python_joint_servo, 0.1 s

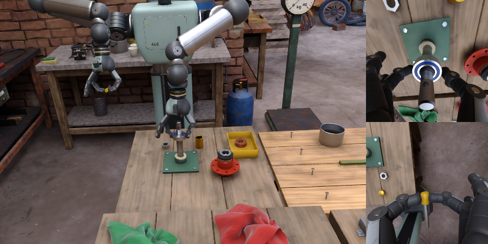R joints 137 55 -120 139 -74 8 -99, 436 -245 1040, 28 0 -96, -1 -100 -1, 8, tips 0 -17 129, 23 78 145, 0 9 130, -23 78 145. L joints 109 12 -120 89 -61 13 64, 588 46 916, 12 -3 -99, 23 97 0, 46, tips 0 33 145, 23 -77 145, 0 -31 146, -23 -78 145. Torso joints 711. Base. Camera 1661 84 1544, -88 -2 -47, 1 100 -5
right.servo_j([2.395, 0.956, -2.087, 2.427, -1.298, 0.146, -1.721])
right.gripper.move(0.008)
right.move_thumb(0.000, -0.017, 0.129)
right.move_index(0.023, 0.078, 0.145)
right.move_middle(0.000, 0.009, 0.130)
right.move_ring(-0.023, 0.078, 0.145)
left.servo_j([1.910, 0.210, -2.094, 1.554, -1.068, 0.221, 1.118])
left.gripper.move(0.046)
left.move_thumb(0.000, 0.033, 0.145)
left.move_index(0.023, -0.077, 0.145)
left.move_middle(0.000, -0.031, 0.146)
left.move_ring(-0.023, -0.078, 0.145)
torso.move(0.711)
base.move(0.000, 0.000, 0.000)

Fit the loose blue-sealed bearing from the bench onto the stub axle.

right.servo_j([2.396, 0.956, -2.087, 2.426, -1.299, 0.147, -1.723])
right.gripper.move(0.000)
right.move_thumb(0.000, -0.007, 0.123)
right.move_middle(0.000, -0.004, 0.123)
left.servo_j([1.914, 0.263, -2.097, 1.682, -1.006, 0.056, 1.183])
left.gripper.move(0.031)
left.move_thumb(0.000, 0.024, 0.143)
left.move_middle(0.000, -0.016, 0.143)
